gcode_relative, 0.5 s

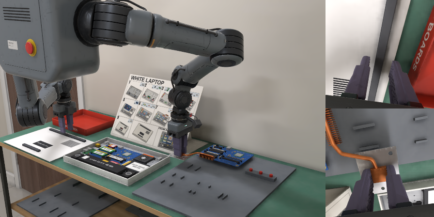R 407 -179 70, 0 0 -100, -100 -3 0, 23. L 345 433 43, 0 0 -100, 100 1 0, 31. Base. Camera -691 -1025 671, 73 62 -30, 64 -77 -2

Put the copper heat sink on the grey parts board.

T1 G91 G1 X11.2 Y-45.6 Z-29.2 A0.0 B0.0 C0.0 S0.2
